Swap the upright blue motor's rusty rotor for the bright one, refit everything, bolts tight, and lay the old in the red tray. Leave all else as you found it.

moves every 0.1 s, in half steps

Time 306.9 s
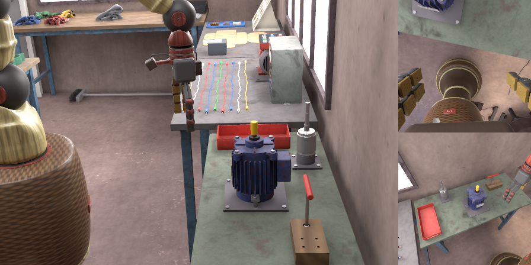C523 R483625560500600500519500402132e399494559

R498498498
B502502500
B507506500
B515512500
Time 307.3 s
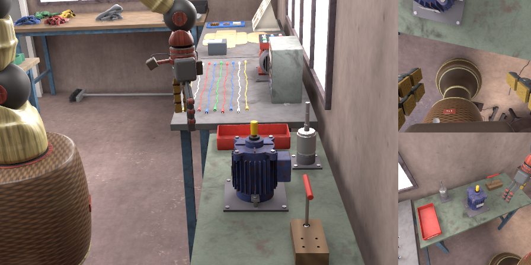C523 R484625561501600500519500402132e400494560

B523518500
B529524500
B534528500
B538531500
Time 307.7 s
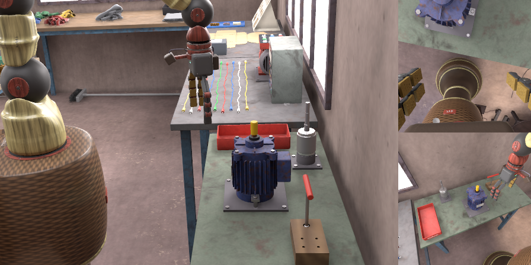C523 R494626573500600500519500402132e410494572

B540532500
B541533500
B541533500
B539531500
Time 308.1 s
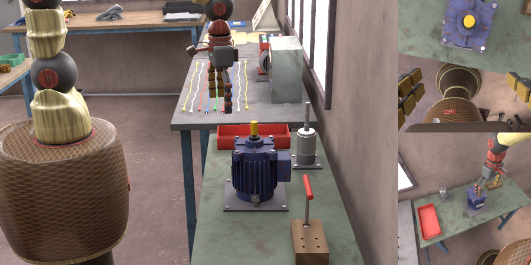C523 R510626591500600500519500402132e424494588

B534528500
B529524500
B523519499
B516513499
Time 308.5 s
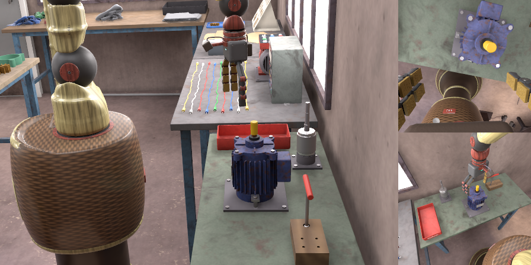C523 R519626603500600499519499402132e434494601

B508507500
R497496496
hold
hold
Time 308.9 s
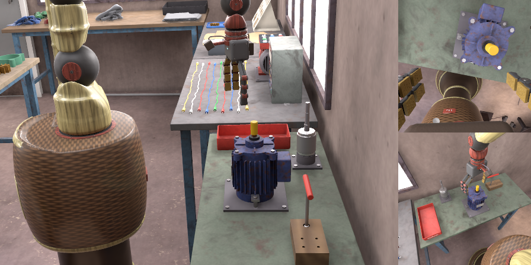C523 R520625604500600500519500402132e435493603

hold
R504500497500502500460
R512502484500508500460
R522504469500518500460
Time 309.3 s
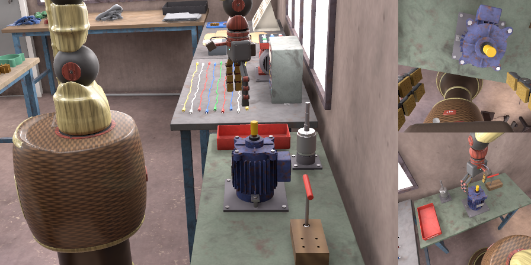C523 R522626602500600500515500401132e437494603

R534506453500526500500
R539508446500530500500
R534508455500526500460
R524504468500518498465
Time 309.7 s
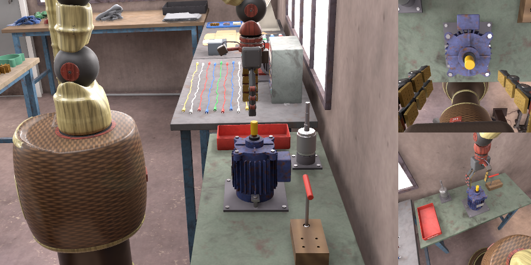C523 R530628592499600501495501400106e445497599

R510500482
hold
R496496501498500500500
hold
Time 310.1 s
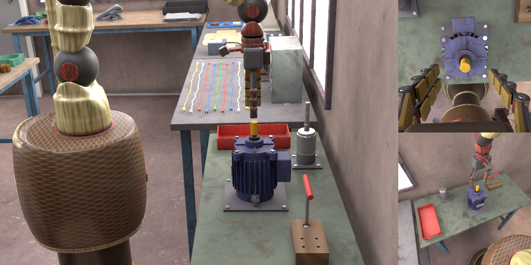C523 R530628591500600500493500400084e446497598

R498498502500500500500
R498498500
R498500498500500500460
R500510498500500500460
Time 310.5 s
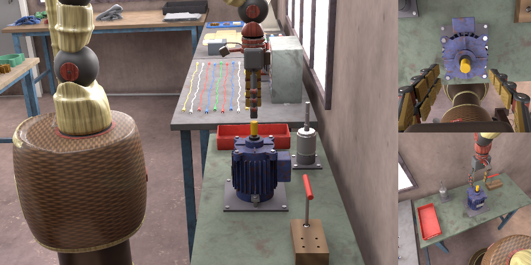C523 R531628591500600500493500400084e446497598

R500524498500500500460
R500540498
R498548500500500498460
R498540500500500498460
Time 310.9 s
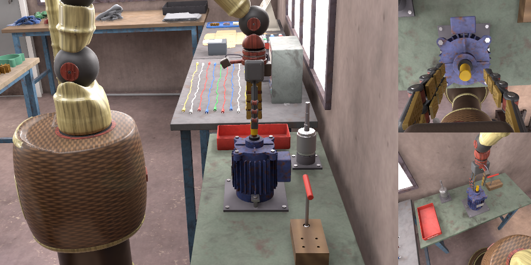C523 R531638591500600500493500400062e451500598

R496526501
R498510500
hold
hold
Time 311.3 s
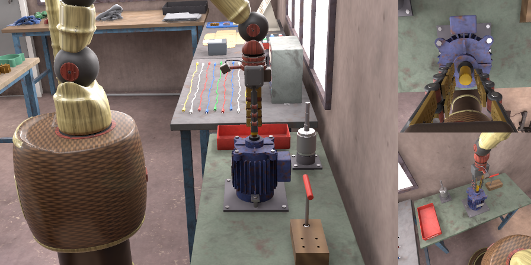C523 R531641591500600500493500400034e453502598

R498496500500500500466
hold
hold
hold
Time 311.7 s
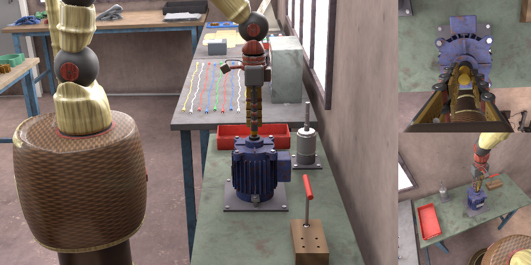C523 R531641591500600500493500400020e453502598

hold
hold
hold
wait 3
R496494499
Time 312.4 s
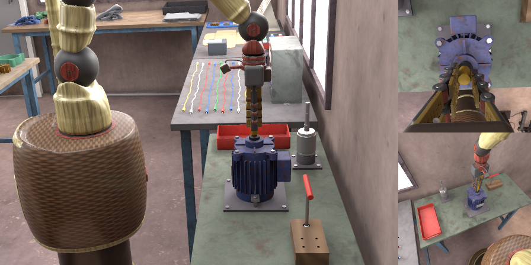C523 R531641591500600500493500400019e453502598

hold
hold
hold
R498474500
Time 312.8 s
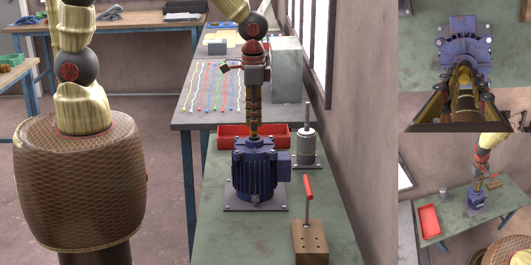C523 R531640591500600500493500400019e452501598

R498450500
R498432500
R495434497
R493448481
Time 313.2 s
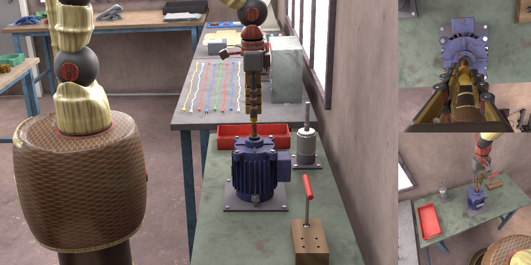C523 R530628590501600500493500400019e446497598

R487474464
R480506446
R478528434
R473546425
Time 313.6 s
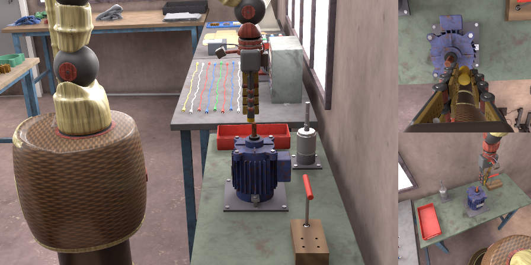C523 R528627582500600500493500400019e444497595

R470554417
R468558416
R468560416
R472566421
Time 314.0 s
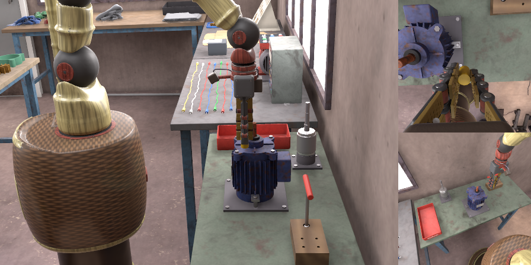C523 R521641563500600501493501400019e448501587

R476574429
R477586441
R481592452
R482598462
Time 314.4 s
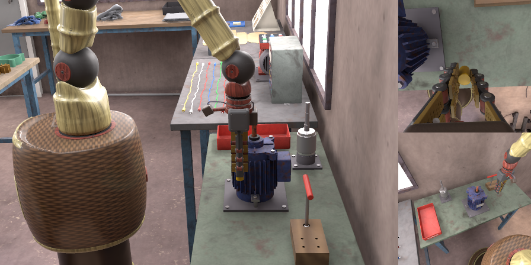C523 R518656550500600501493501400019e457509577

R485598466500500498500
R486600472
R489598477
R492588487
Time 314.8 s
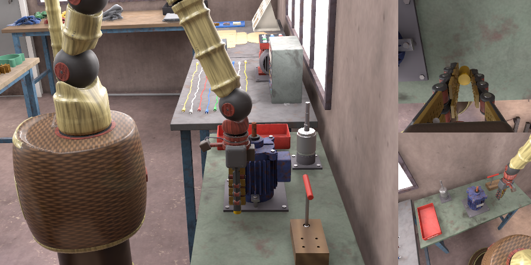C523 R515678543500600501493501400019e467522567

R497570496
R498546502
R499526504
R498510502
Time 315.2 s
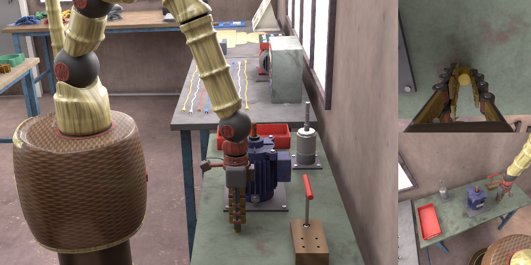C523 R515692542500600501493501400019e472530564

hold
hold
R498496502500500500515
hold
hold
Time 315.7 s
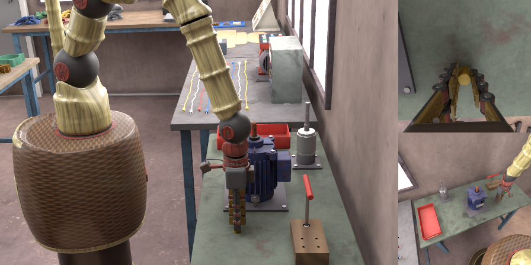C523 R515693542500600501493501400019e472531564

hold
hold
hold
hold
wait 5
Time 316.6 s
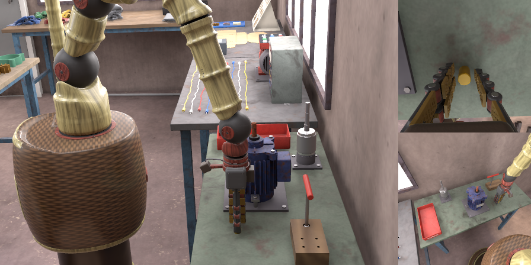C523 R515693542500600501493501400034e472531564

R498474502
R498446502498500500510
R499416504
R499400510500500500500
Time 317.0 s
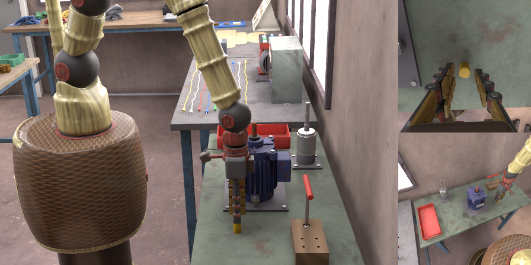C523 R515686542500600500493500400034e468524567

R505390521
R510390531
R512394541
R515396546
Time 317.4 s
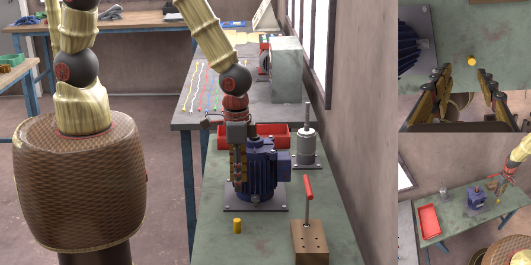C523 R517661548501600500493500400044e457510576

R516400554
R519408564
R523418577
R526428585
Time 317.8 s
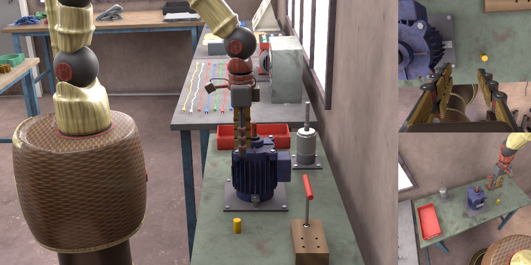C523 R521642561500600500493500400044e448501587

R529434591
R529438591
R527450587
R523464577
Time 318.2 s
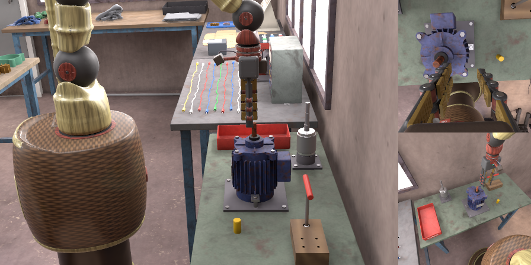C523 R527630580500600499493499400044e444497595

R519490564
R515514550
R508540529
R502556512
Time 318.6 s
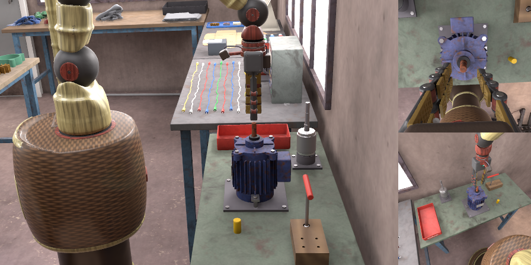C523 R531632590500600500493500400044e448499598

R496564503
R496560499
R496546499
R498530500
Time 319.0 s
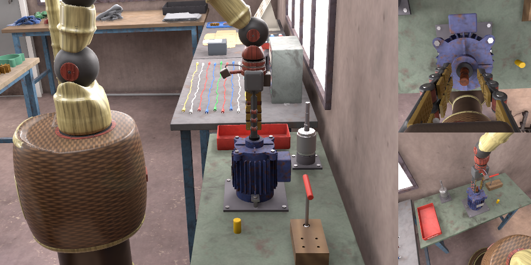C523 R531645591500600500493500400044e455504597

R498512500
hold
hold
R498496500500500500460
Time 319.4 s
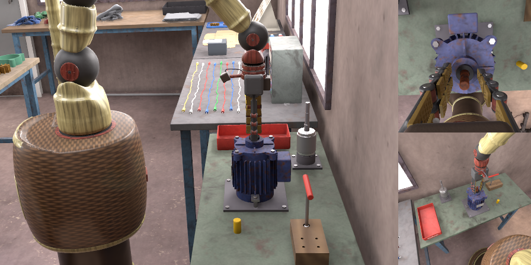C523 R531647591500600500493500400044e456504597

R498498500500500500460
R498498500500500500460
hold
hold
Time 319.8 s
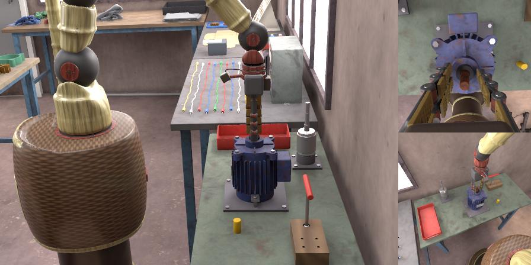C523 R531647591500600500493500400042e456504597

R498496500500500500460
hold
hold
hold
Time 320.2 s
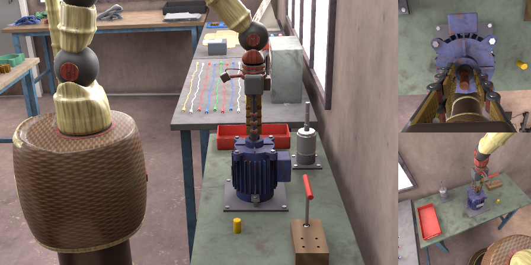C523 R531647591500600500493500400031e456504597

hold
hold
hold
R498472500
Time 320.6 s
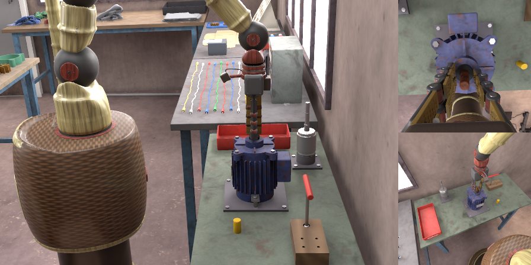C523 R531647591500600500493500400030e456504597

R498446500
R498422498
R497416496
R498428484
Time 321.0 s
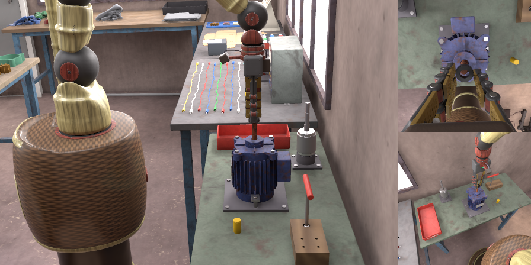C523 R530631590501600500493500400030e448499598

R499450468
R497486448
R498514432
R496538416
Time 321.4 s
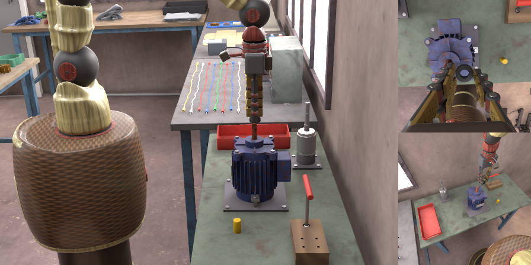C523 R530630578500600501493501400030e447499595

R496550404
R494560402
R492564404498500498500
R495570410
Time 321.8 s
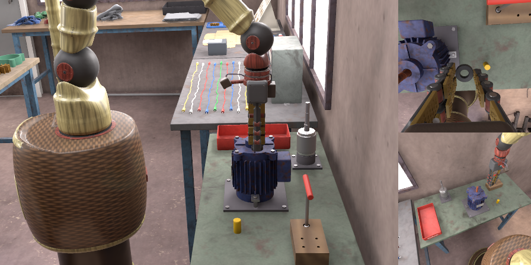C523 R530643558500600501493501400030e454504585

R494576418
R494586430
R495592438
R496598444
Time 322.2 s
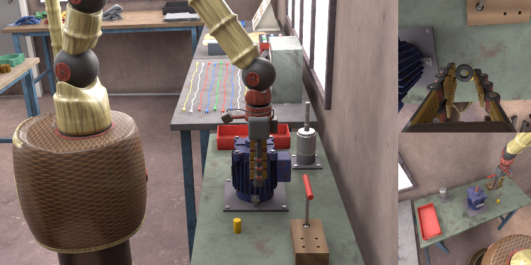C523 R529662543500600501493501400030e464515574

R497600448
R498602456
R497604466
R495596482
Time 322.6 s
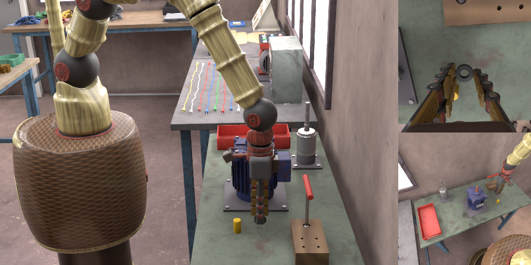C523 R529685533499600501493501400030e473529564

R497578496
R497552505
R499530504
R498512502
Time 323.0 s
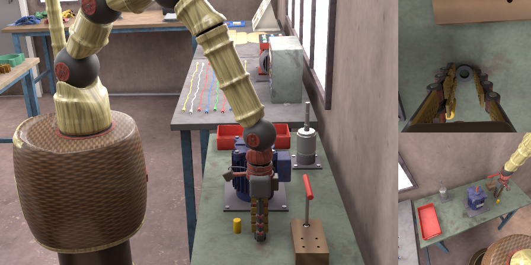C523 R529695533500600500493500400030e478538561

hold
hold
R498500502500500500514
hold
hold
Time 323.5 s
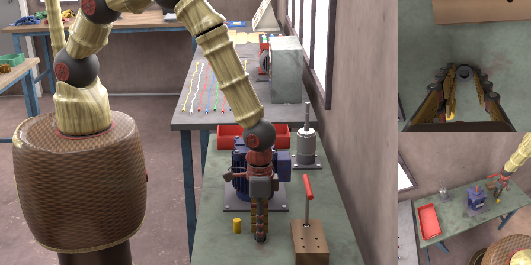C523 R529695533500600500493500400030e479538561

hold
hold
R496494503
hold
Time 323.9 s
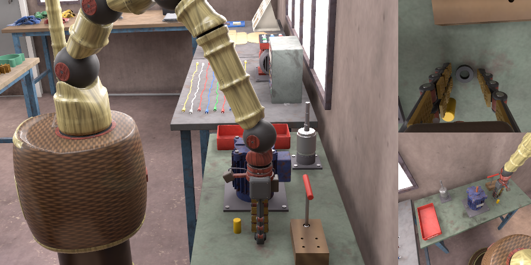C523 R529696533500600500493500400044e479539561

hold
hold
R498476500500512500500
R498454500500526500500
